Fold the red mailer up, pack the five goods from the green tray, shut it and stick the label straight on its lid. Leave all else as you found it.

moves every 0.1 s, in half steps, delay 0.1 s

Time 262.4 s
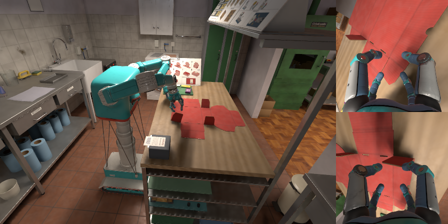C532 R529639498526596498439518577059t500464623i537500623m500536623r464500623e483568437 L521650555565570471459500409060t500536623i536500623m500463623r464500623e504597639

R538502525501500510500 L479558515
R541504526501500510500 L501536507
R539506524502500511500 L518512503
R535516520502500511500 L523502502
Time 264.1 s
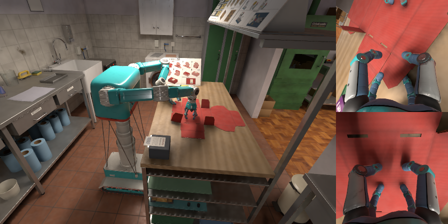C532 R553665510501600500437500578059t500464623i537500622m500536622r464500623e498596466 L529659559566570471460500408060t500536623i536500623m500463623r464500623e502602644

Rr498500501 L504500502
R500524500 L513500512r497500500
Ri500500503m500501502 L525498523
R500526500 L530498529r497500500
L528498529
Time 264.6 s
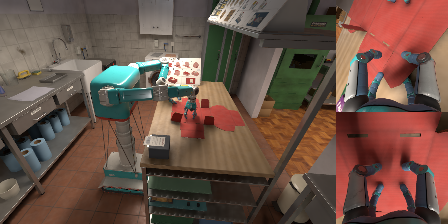C532 R553665510501600500437501578059t500464623i537500622m500536623r464500623e498596467 L531659561566569471460499408060t500536623i536500623m500463623r463500623e500601646

L521500521496498501500
L516502513490496504500
Rt500498500 L513502509490494504500
L513502509490494504500
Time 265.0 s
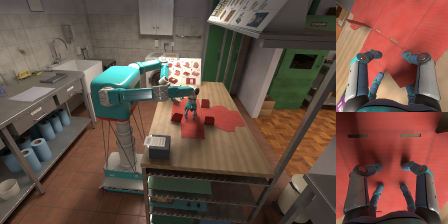C532 R553665510500600500437500578059t500464623i537500623m500536623r464500623e498597467 L536659566565569469462494408060t500536623i536500623m500463623r463500623e496601652

Rr498500500 L512502508488494505500
Rm500502501 L512500508488494505500
L511488506487494506500r497500501
L508472503487494509500
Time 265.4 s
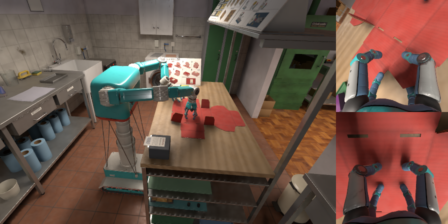C532 R553665510500600500437500578060t500463623i537500623m500536623r463500623e498597467 L538659568564569467466487407060t500536623i536500623m500463623r463500623e494601654

L506462495494492511500
Ri501500502 L504458483501492510500r501500500e513462478
L502460472509494511500
Rt500500501 L501466465516492510500r502500500
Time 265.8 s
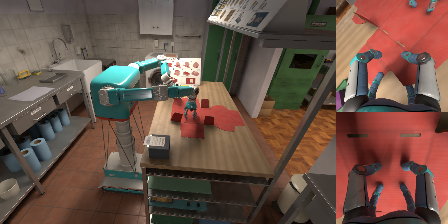C532 R553665510500600500437500578060t500463623i537500623m500536623r463500623e498597467 L538652567561572467473480406060t500536623i536500623m500463623r460500624e494596654

L500472457518492506500
L499476453520492501500r503500500
Rt500501500m500503501r500500501 L497484450520498499500
Rr501500500 L495490449517506498500
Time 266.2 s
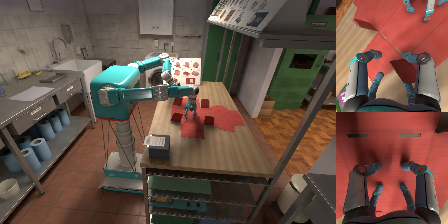C532 R553665510500600500437500578060t500463624i537500623m500536623r462500623e498596467 L538646559560578481479492403060t500536623i536500623m500463623r462500624e502589640

L497500450510512499500r502500499
L498508452502518499500
L498514454497524497500e509510479
Rr502500500 L496520459496530493500e505510490
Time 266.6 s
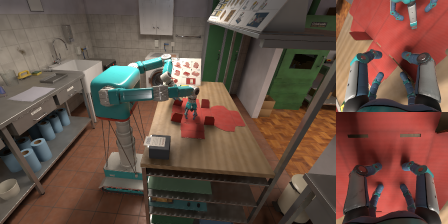C532 R553665510500600500437500578060t500463624i537500623m500536623r462500623e498596467 L536646548559578482471500404060t500536623i536500623m500463623r464500623e507589628

L494524466496532490500e504524502
Rt500501499 L495528473494532490500r499500500e502532511
L495528478492532491500
L495530485496530493500r498500500
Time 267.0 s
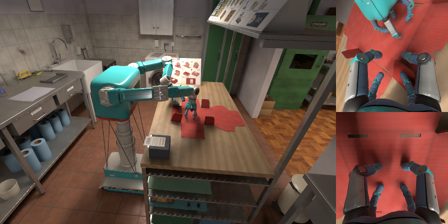C532 R553665510500600500437500578060t500463623i537500623m500536623r463500623e498596467 L535650539558573465449500414060t500536623i536500623m500463623r465500623e508593628

L499526490497520497500
Rm500504501 L500522494499508498500
L502520496500504500500
Rt500499501 L502516496r497500501
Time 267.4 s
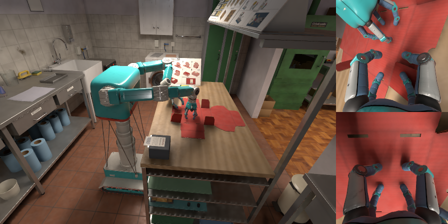C532 R553665510500600500437500578059t500464623i537500623m500536623r463500623e498597467 L534656537555570455437500423060t500536623i536500623m500463623r465500622e508598630

Ri502500503 L505482506501490504500r495500502
L507452515502476506500
Rr502500500 L510452518504474505500r494500502
L509470519502478506500
